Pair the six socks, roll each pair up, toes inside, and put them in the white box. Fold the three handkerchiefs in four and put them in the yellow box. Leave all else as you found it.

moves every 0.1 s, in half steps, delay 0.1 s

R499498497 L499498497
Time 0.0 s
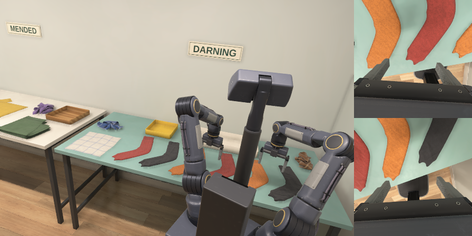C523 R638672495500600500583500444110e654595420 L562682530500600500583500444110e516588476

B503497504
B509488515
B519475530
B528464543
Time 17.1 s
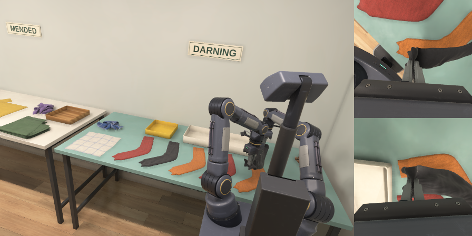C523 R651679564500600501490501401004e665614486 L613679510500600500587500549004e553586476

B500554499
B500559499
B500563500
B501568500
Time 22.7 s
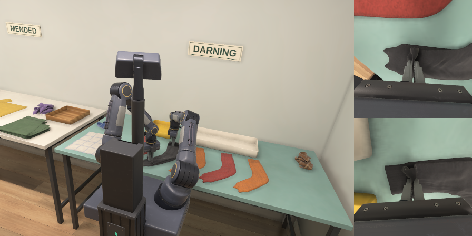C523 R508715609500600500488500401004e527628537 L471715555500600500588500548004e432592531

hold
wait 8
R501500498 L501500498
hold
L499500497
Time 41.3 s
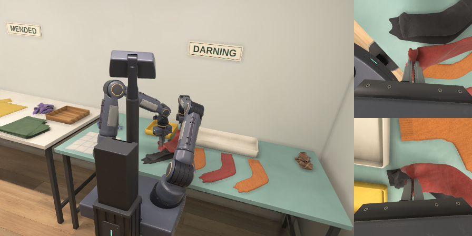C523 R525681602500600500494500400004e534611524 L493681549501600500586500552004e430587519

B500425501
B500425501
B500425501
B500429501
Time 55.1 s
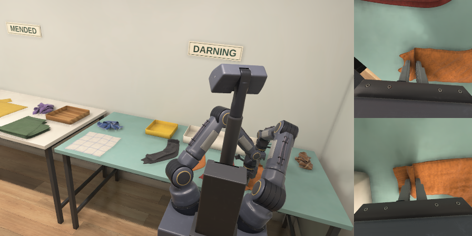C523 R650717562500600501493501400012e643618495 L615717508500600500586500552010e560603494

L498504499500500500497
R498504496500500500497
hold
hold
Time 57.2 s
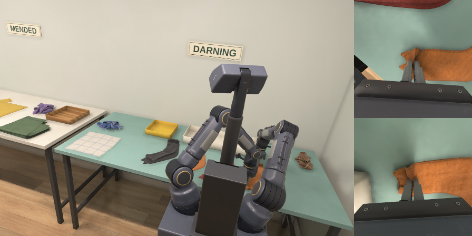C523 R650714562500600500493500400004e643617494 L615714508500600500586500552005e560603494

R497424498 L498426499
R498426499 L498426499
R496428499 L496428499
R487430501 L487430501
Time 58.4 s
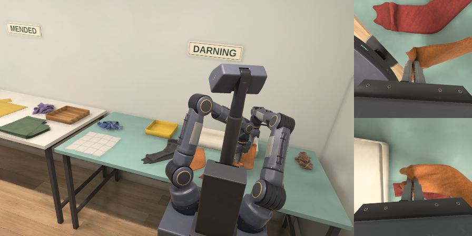C523 R632680567500600500493500400004e633606489 L597680514500600500586500551005e532588489

R430496519 L430496519
R430496519 L430496519
R434496517 L435496519
R457498510 L457498510
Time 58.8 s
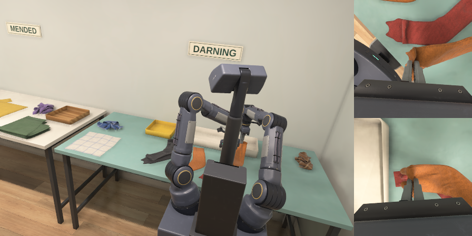C523 R618679571500600500493500400004e626608493 L582679518500600500586500552005e520586488

L484500502
R501500498
hold
hold
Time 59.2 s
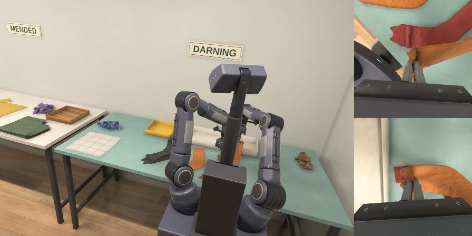C523 R614679572500600500493500400004e623609495 L579679519500600500586500552005e516585487

hold
hold
L501498498
R501500498
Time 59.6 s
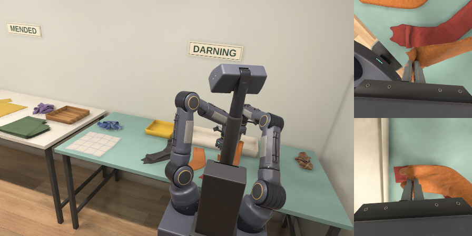C523 R614679572500600500493500400004e623609495 L579679519500600500586500552005e516585487

hold
hold
R499498497
hold
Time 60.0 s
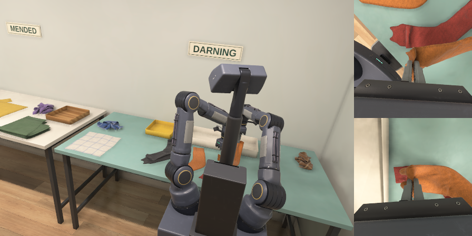C523 R614679572500600500493500400004e623609495 L579679519500600500586500552005e516585487

hold
B500506500
B500518500
B500533500
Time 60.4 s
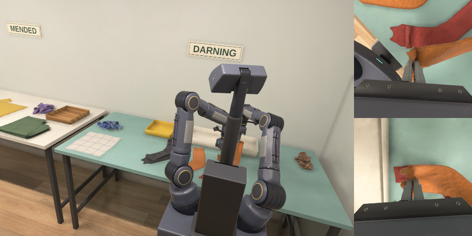C523 R614679572500600500493500400004e622609495 L578679519499600500586500552005e516585487

B500545500
B500556500
B500561500
B500563500
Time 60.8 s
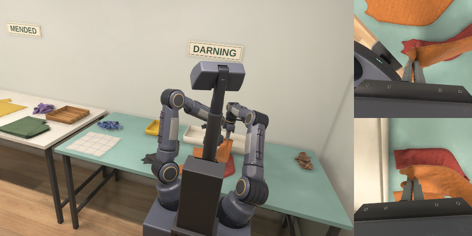C523 R594679578500600500493500400004e606609500 L559679525500600500586500552005e499585492

B500560501
B499553501
B499541500
B500529500
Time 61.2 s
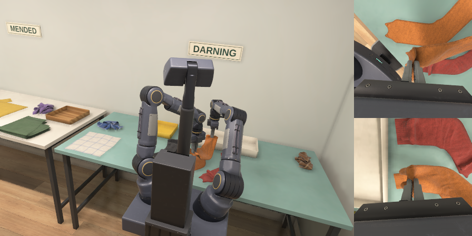C523 R571679585500600500493500400004e582609507 L535679532500600500586500552005e476585499

B501514500
L505500496
hold
hold
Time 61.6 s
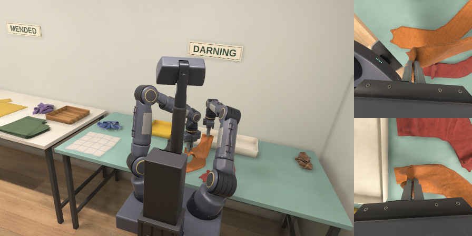C523 R566679587500600500493500400004e575609509 L531679534500600500586500552005e468585502

hold
hold
hold
hold
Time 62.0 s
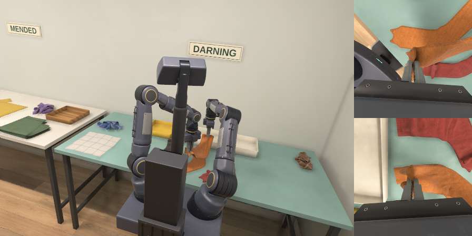C523 R566679587500600500493500400004e575609509 L531679533500600500586500552005e468585501

hold
hold
hold
hold
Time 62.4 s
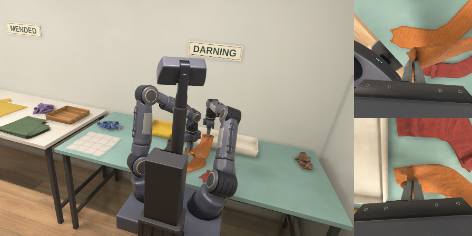C523 R566679587500600500493500400004e575609509 L531679533500600500586500552005e468585501

hold
hold
hold
hold
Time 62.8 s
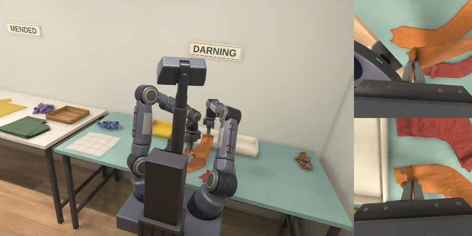C523 R566679587500600500493500400004e575609509 L531679533500600500586500552005e468585501

hold
hold
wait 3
R502514501 L502514501
R502528504 L502530504
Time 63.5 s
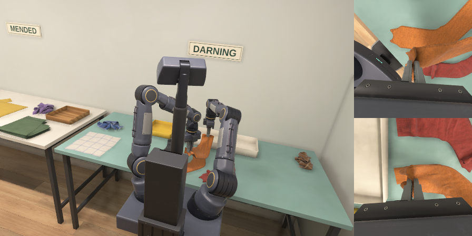C523 R566679587500600500493500400004e575609509 L531679533500600500586500552005e468585501

R504538505 L503538507
R503536507 L501538506
R501538506 L501538506
R501538506 L499538504
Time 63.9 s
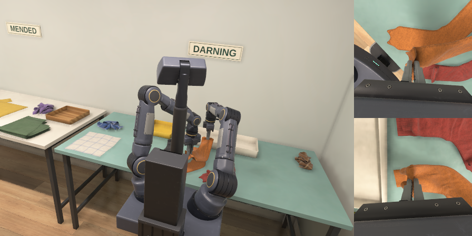C523 R567686588500600500493500400004e575611512 L531686535500600500586500552005e472586504

R499536504 L497536505
R496536502502502501500 L493536503501502498500
R489534502 L488534504
R483530503 L482532502500500500500
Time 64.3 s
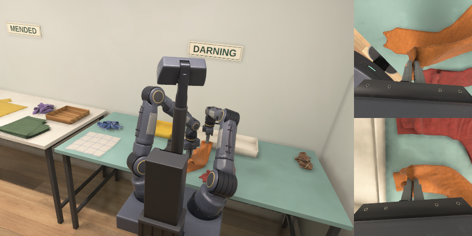C523 R567694589500600500493500400004e575614514 L531694536500600500586500551005e476588507

R477528506 L475530505
R475526510 L473528504
R473526509 L473526504
R477528506 L476526504
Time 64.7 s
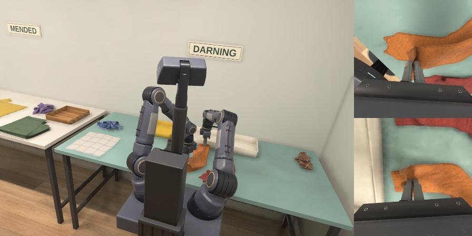C523 R563701591499600500492500400004e573617517 L526701537500600500586500551005e476589509

R480530506 L478530505
R484532506 L479532503
R486534503 L484534502
R490536501 L492536502
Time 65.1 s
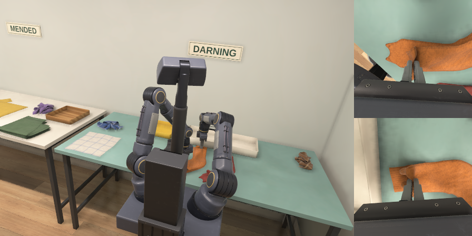C523 R558707593499600500492500400004e570621520 L522707538500600500586500551005e477590512

R492536497 L496538502
R494534494 L499534502
R496522495 L499522502
hold
